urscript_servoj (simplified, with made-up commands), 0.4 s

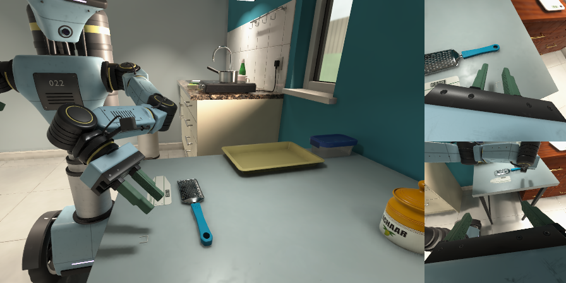R joints 54 27 -28 114 -87 85 -26, 412 -40 229, 4 85 -53, 99 2 10, 110. L joints 69 26 -64 70 -164 103 91, 630 343 76, 35 68 -65, 89 -45 1, 32. Torso joints 128. Camera 1000 380 328, -92 21 -34, 21 98 2
right: servoj([0.9349, 0.4799, -0.4802, 1.9819, -1.5194, 1.4781, -0.4596])
right: rq_move(0)
left: servoj([1.2047, 0.4623, -1.1100, 1.2133, -2.8563, 1.7942, 1.5833])
left: rq_move(181)
set_torso([0.128])

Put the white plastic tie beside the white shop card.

right: servoj([0.9363, 0.4782, -0.4817, 1.9829, -1.5207, 1.4781, -0.4574])
left: servoj([1.3003, 0.2110, -1.2789, 0.7615, -2.8461, 1.7706, 1.7548])
